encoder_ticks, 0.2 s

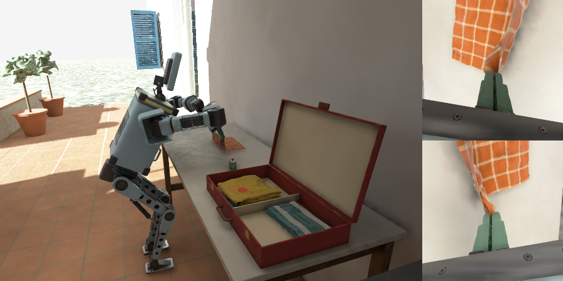R joints 130 27 -97 113 71 -83 -2, 524 -75 926, 44 0 -90, 90 1 44, 2. L joints 121 46 -86 122 67 -87 -14, 521 177 927, 44 -1 -90, -90 0 -44, 2. Torso joints 360. Base. Camera -104 -1738 1480, 30 90 -31, 95 -32 -3
3532,2356,941,3339,2854,1105,2024,2,3420,2567,1071,3433,2810,1061,1889,2,360,0,0,2048

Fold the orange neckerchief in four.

3518,2358,925,3383,2829,1105,2070,1,3397,2580,1060,3474,2793,1060,1920,0,359,0,0,2048
